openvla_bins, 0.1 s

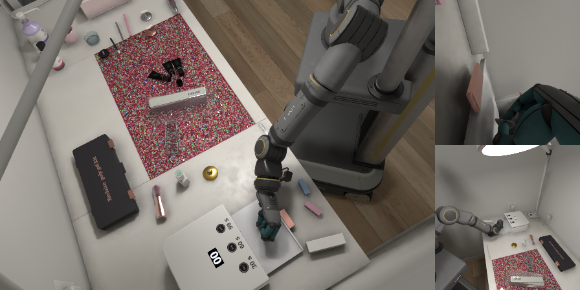R 107 225 801, -31 84 45, 22 52 -82, 0, tips 15 30 90, 16 43 92, 5 37 57. Camera 1602, -14 -44 -89

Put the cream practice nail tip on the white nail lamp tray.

128 128 128 128 128 128 0 128 128 128 128 128 128 128 128 128
